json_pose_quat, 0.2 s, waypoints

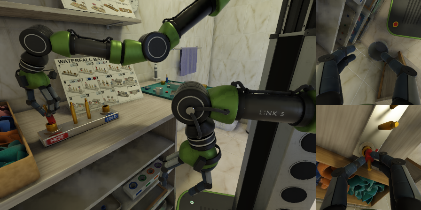R 679 134 110, -8 -2 -100, -99 -10 8, 10, tips 0 -14 145, 12 13 145, -12 13 146. L 209 221 -28, 38 -1 -93, -93 0 -38, 60, tips 0 39 145, 12 -38 146, -12 -38 146. Base. Camera 190 518 314, 21 -91 -36, -98 -22 -2
{"right": {"position": [0.679, 0.134, 0.110], "rotation": [0.032, 0.740, -0.672, -0.024], "gripper": 0.010, "thumb": [0.000, -0.014, 0.145], "index": [0.012, 0.013, 0.145], "middle": [-0.012, 0.013, 0.146]}, "left": {"position": [0.209, 0.221, -0.028], "rotation": [0.134, -0.693, 0.695, -0.137], "gripper": 0.060, "thumb": [0.000, 0.039, 0.145], "index": [0.012, -0.038, 0.146], "middle": [-0.012, -0.038, 0.146]}, "base": [0.000, 0.000, 0.000]}

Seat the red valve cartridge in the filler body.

{"right": {"position": [0.679, 0.136, 0.108], "rotation": [0.033, 0.740, -0.672, -0.024], "gripper": 0.000, "thumb": [0.000, 0.000, 0.139], "index": [0.012, 0.004, 0.142], "middle": [-0.012, 0.001, 0.141]}, "left": {"position": [0.210, 0.221, -0.028], "rotation": [0.134, -0.693, 0.695, -0.136], "index": [0.012, -0.039, 0.147], "middle": [-0.012, -0.039, 0.147]}}
